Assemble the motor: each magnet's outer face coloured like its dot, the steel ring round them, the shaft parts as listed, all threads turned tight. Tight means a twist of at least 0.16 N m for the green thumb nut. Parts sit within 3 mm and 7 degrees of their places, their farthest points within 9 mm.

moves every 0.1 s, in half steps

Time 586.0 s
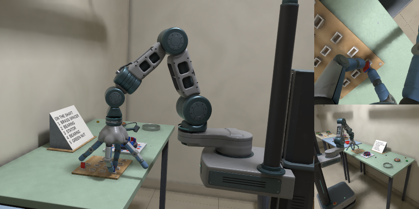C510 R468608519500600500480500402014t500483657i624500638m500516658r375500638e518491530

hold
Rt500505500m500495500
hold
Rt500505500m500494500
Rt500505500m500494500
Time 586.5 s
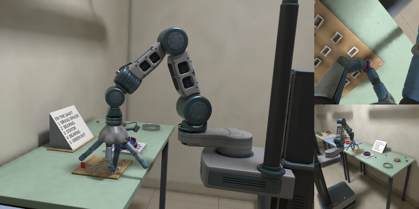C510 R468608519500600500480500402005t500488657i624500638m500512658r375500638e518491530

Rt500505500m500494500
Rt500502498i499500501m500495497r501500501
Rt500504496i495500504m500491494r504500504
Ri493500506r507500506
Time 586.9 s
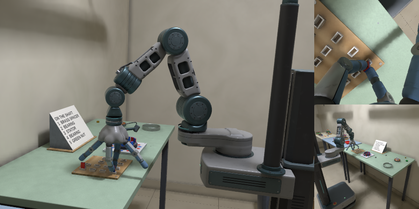C510 R468608519500600500480500402002t500489657i623500639m500510658r377500639e518491530

R500494500t500507497i493500505m500491495r507500506
R502484501t500507498i493500505r507500505
R501470503500502500500t500506498i493500505r507500505
R503454510500506500500r507500505
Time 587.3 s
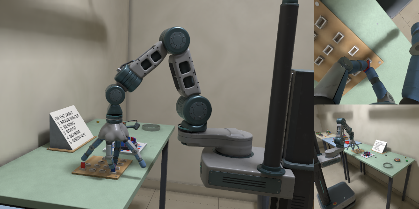C510 R468606519500600500480500402001t500490657i615500645m500510658r385500645e520490530

R505450524498514499500i495500504r507500505
R509456541496526500500i495500504r507500505
R512468550496536500500i494500504r506500503
R513478553496538500500i493500504r503500502
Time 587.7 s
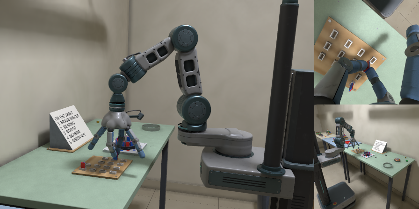C510 R470595526499600498463498407002t500490657i608500651m500510658r394500652e528488535

R512486555497538503500
R512492555497540503500t500506497r503500501
R512496555497540503500i498500501r501500500e519498512
R512498555497538501500e517498511
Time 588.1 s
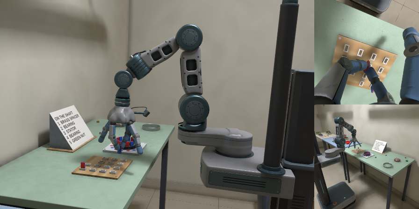C510 R472593538496600496438494422001t500490657i603500653m500510658r397500653e534487539

R512500555497538503500r501500501e516498513
R514500555497538503500e516500513
R514500555497538503500
R514500555498538504500
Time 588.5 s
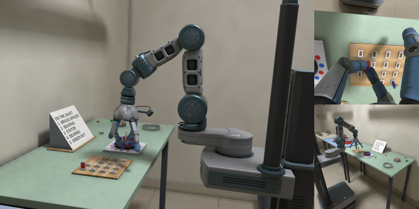C510 R475593549493600495419491442001t500490657i602500653m500510658r397500654e537487542

R511500557498538504500
R512498555498538504500
R513500553498538504500
R514500555500540504500
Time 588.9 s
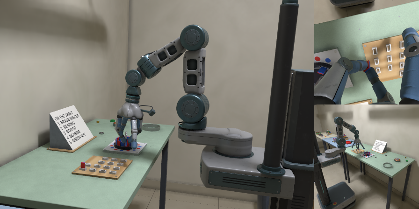C510 R477593561489599496407488467001t500490657i602500653m500510658r398500654e540487545

R512500555500540504500
R512500555500538504500
R512500555500538504500
R514500555500538504500
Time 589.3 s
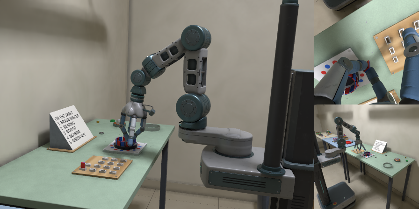C510 R479593571485599499402485491001t500490657i602500653m500510658r398500654e541487547

R515500554500538504500
R512502555500538504500
R512504555500538504500
R513506557502540505500
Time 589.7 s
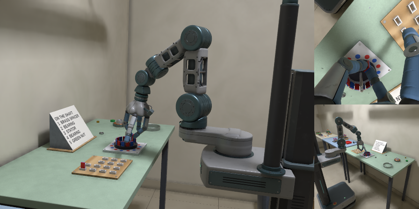C510 R482594584482598504404482522001t500490657i602500653m500510658r398500654e541487549

R513512557503534503500
R513520553501524503500
R509526541501516503500
R505530519
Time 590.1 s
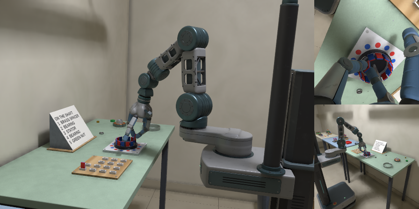C510 R484598595481598508411479540001t500490657i602500653m500510658r398500654e539487554

R501524503
hold
hold
hold
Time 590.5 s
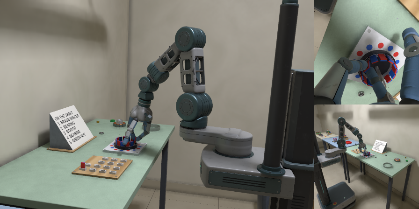C510 R484601596481598509411479541001t500490657i602500653m500510658r398500654e537487556

hold
R500508500
R502514501
R502516501
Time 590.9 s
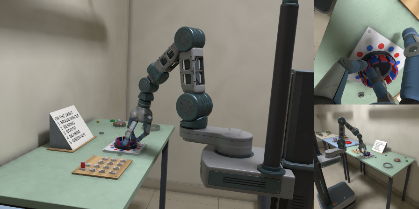C510 R484602596481598509411479540001t500490657i602500653m500510658r398500654e536488557

R500512500
R498510499502500505500
R496508500503500508500
R497506503503500508500
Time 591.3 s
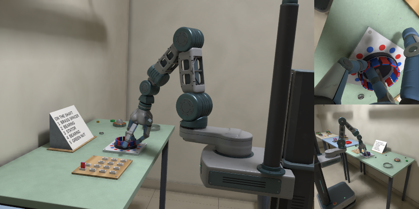C510 R484605596478597510412476540001t500490657i602500653m500510658r398500654e535488558

R497504503503500508500
R497504501
hold
hold
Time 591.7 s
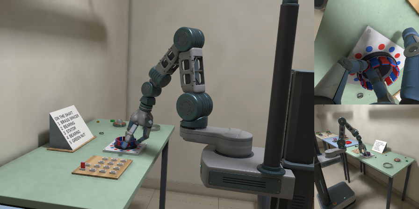C510 R483605596475596512413472540002t500490657i602500653m500510658r398500654e536488558

hold
Rt500503499m500495498
Rt500499500m500499500
Rt500498500m500502500
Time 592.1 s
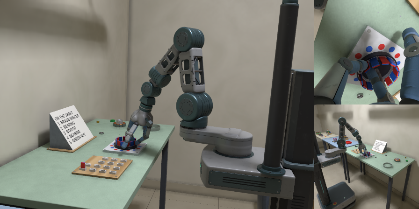C510 R483605596475596512413472540003t500490657i602500653m500511659r398500654e536488558

Rt500496500m500504499
R500500500t500494500i506500497m500506499r494500496
Ri513500492r487500491
Rt500498500i516500489m500502499r486500490
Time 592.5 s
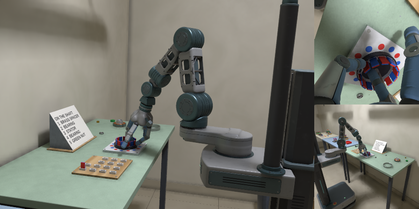C510 R483605596475596512413472540014t500484657i608500650m500517658r392500650e536488558

Ri513500490r487500491
R500492500i510500492r491500494
R500478500r493500495
R496468494i504500497
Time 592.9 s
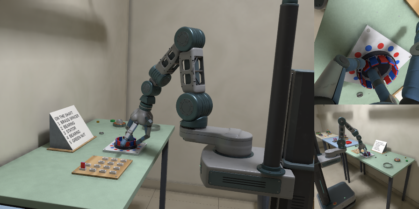C510 R483604596475596511413472540014t500483657i621500640m500517657r379500641e537487557

R490466483499504497500
R478472465499512497500r499500498
R464480446497522497500
R457486435496532494500
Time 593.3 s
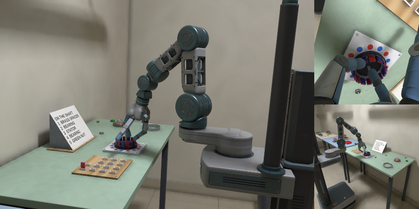C510 R479597589477597513416474548014t500483657i624500638m500517657r376500639e538487549

R456492434496536494500
R457496437496538494500
R457498437494538493500
R457500437494536493500
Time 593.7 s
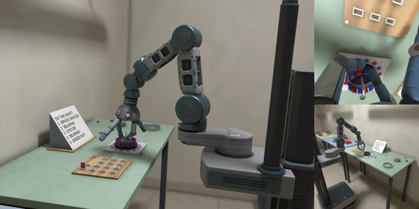C510 R471596576486598514431480569014t500483657i624500638m500517657r376500638e531488542

R457500435495536496500
R457500435495538496500
R457500437493538497500
R457500437493536497500
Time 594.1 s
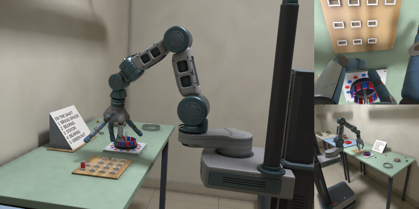C510 R463596564492599514449484585014t500483657i624500638m500517657r376500638e522490536

R459500438493536497500
R459500436492536499500
R459500438492538499500
R458500439492538499500
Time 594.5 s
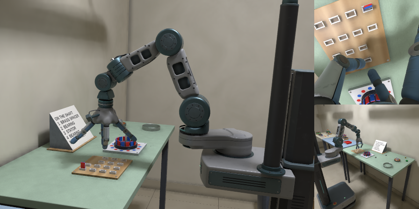C510 R454596549498600509477491597014t500483657i624500638m500517657r376500638e515493531

R459502438492538499500
R459504438491536501500
R460506438491536501500
R460512440493534501500
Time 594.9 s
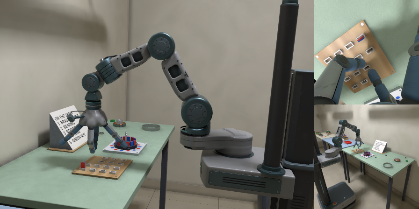C510 R445597535501600504503496600014t500483657i624500638m500517657r376500638e508497527

R461522441493530501500
R468532452495522502500
R481538473497512501500
R492538488
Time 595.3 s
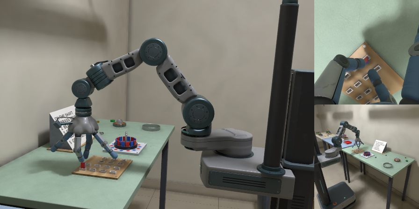C510 R439603525501600500520499598014t500483657i624500638m500517657r376500638e501502523

R499532497499500502500
R502520501
R501508503
hold
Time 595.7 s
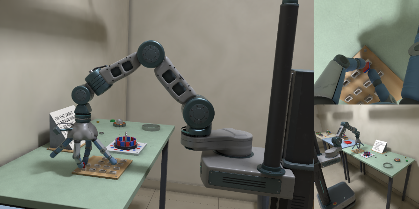C510 R439608525500600500520500598014t500483657i624500638m500517657r376500638e499504523

hold
hold
Rt500505500m500496500
hold
Rt500505500m500496500
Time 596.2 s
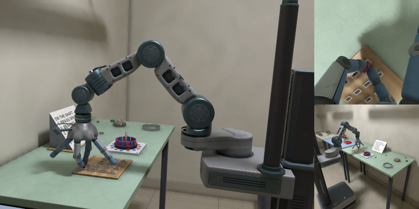C510 R439608525500600500520500598007t500488657i624500638m500514657r376500638e499504523

Rt500505500m500496500
Rt500505500m500496500
Rt500501499m500499499
Rt500503497i499500501m500494496r501500501
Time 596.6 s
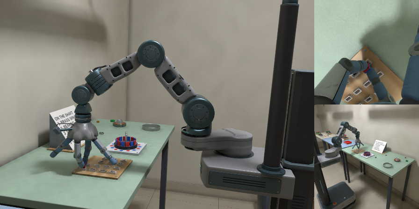C510 R439608525500600500520500598003t500490658i624500638m500513658r376500638e499503523

Rt500504497i495500505m500492495r505500504
R500494500i493500506r507500506
R500484500i493500506r507500506
R501470503500502500500i493500505m500494497r507500505
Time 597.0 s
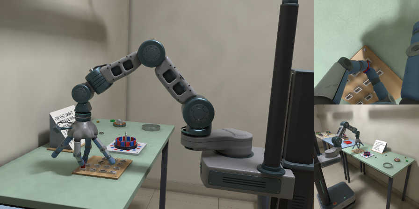C510 R439606525500600500520500598002t500490657i618500644m500511657r382500644e500503523

R504458506i494500505r507500505
R513452521498510499500i495500504r506500504
R525452538497520501500i495500504r507500505
R534460555495528502500i498500501r507500504
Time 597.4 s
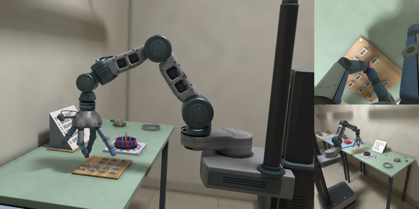C510 R441597529500600499527501596002t500490657i611500649m500511657r390500649e505499525

R539474563495532502500i501500499r505500503
R541486569496536500500
R543494569496536500500r503500502
R546498568495536502500
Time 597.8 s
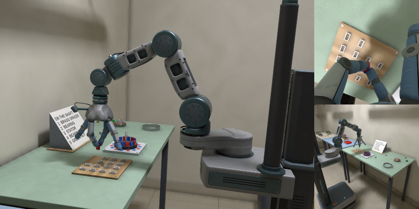C510 R451593545497600496553505585002t500490657i612500648m500511657r396500653e513494532

R546500568495536502500
R543500569495538502500
R543500569495538502500r499500499
R543500569496536505500
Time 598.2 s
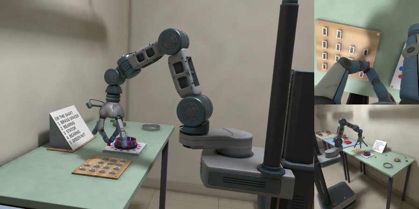C510 R459593559493600493574510567002t500490657i612500648m500511657r397500653e520492538

R544500568498536504500
R544498568498536504500r501500500
R543498569497536503500
R545500570498536506500
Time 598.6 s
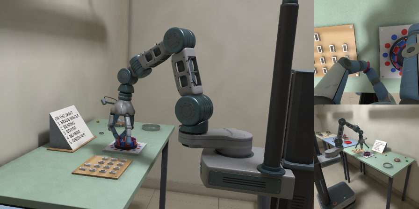C510 R468593574488599494588514545002t500490657i612500648m500511657r398500653e525490542

R543500569498536506500
R544500568498538506500
R544502568498538504500
R546504568500536504500
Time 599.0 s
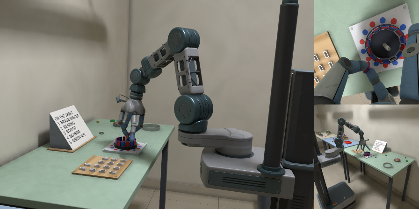C510 R477593588483598496596518520002t500490657i612500648m500511657r398500653e529489547

R545508570500534504500
R541514564500528504500
R533522552501518503500
R521526532499508502500
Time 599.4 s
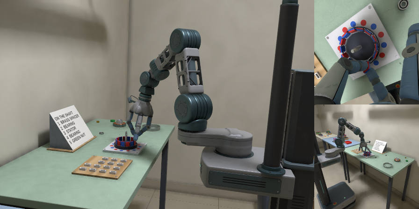C510 R485597601480598500598520503002t500490657i612500648m500511657r398500653e531490554

R510528513500502500500
R503524503
hold
hold
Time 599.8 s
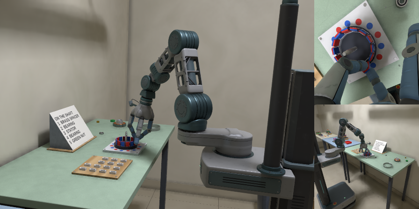C510 R485601602480598500598520502002t500490657i612500648m500511657r398500653e530491557

hold
R498508499
R498518499
R500520500499500502500
R500514500
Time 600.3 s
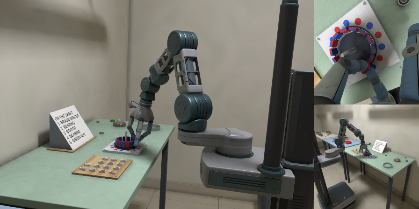C510 R485603601480598499598520502002t500490657i612500648m500511657r398500653e529491559

R500510500500502506500
R496506500501500509500
R496506500501500509500
R496504500501500507500
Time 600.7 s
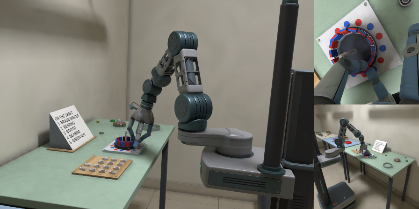C510 R485605602474597500597526502002t500490657i612500648m500511656r398500653e530491560

R496504498500500504500
hold
hold
Rt500504498m500496498
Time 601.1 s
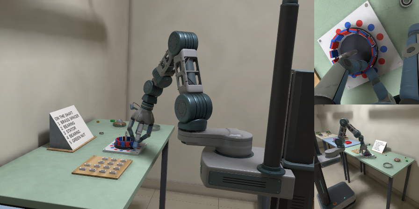C510 R484606602473596500596527502002t500490657i612500648m500511656r398500653e530491560

Rt500501499m500499499
Rt500499500m500501500
Rt500497500m500503500
R500500500t500497500m500504500
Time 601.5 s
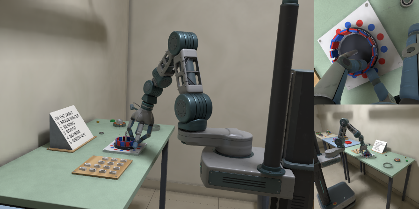C510 R484606601473596500596527502007t500488657i612500648m500513656r398500653e530492560

hold
Rt500497500i504500497m500501500r493500496
Ri507500495m500501501r488500492
R499498502t500498500r487500491
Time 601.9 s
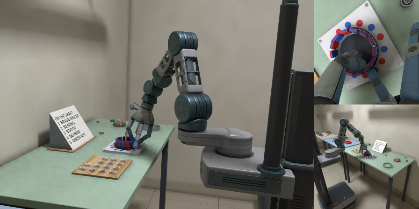C510 R484606601473596500596527502012t500484657i616500645m500516657r390500648e530492560

R500486500i506500495m500501501r489500493
R501470498i506500495r493500495
R505460487500494500500i505500495r493500495
R509458473499488497500r494500495
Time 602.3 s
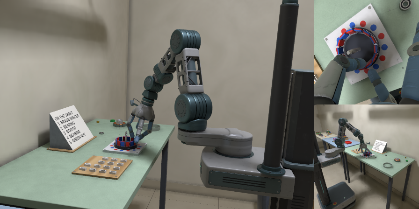C510 R485599600473596499596527505014t500484657i622500640m500516657r379500641e532490557

R512464455499478493500i502500498
R515474441500470489500
R516486435502464490500
R517492433502464490500
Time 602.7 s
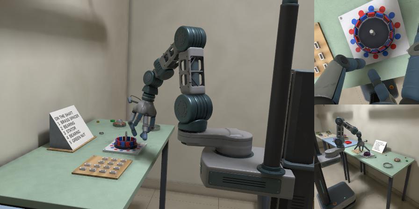C510 R488595588480598495594521526014t500484657i624500638m500516657r376500638e535488547

R519496432503464488500
R519498432503464488500
R517500431504464491500
R517500433504464491500
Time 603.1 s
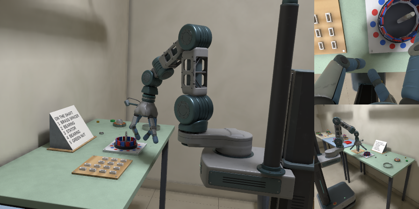C510 R492594573488599493585514550014t500484657i624500638m500516657r376500638e539487536

R517500431506464490500e510498444
R519500432506464490500e509500437
R520502430506464492500e512500438
R519502432506466492500e517500442
